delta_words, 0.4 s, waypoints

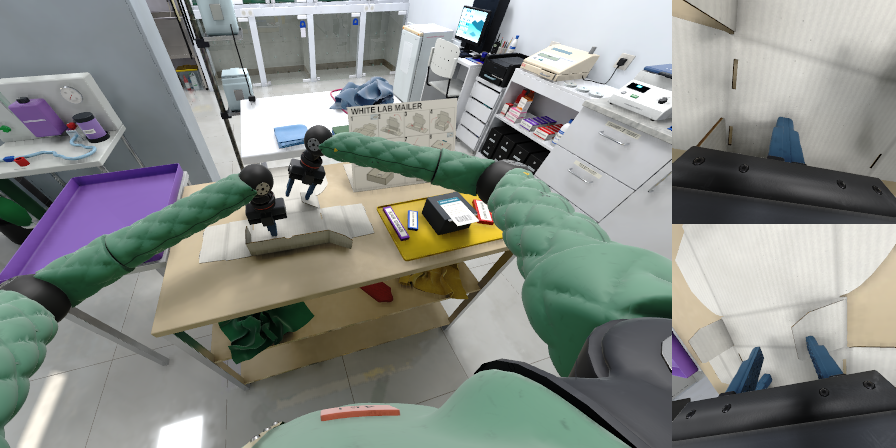R -132 564 657, -39 92 -9, 89 40 20, 60. L -202 610 525, 3 100 2, 97 -4 23, 0. Base. Head -14 47. Camera 1444, 0 74 68, 100 0 0

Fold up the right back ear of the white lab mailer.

R left 11 down 22 near 3 tipaway 0 close 1 L down 15 near 3 tipaway 0 B500500500
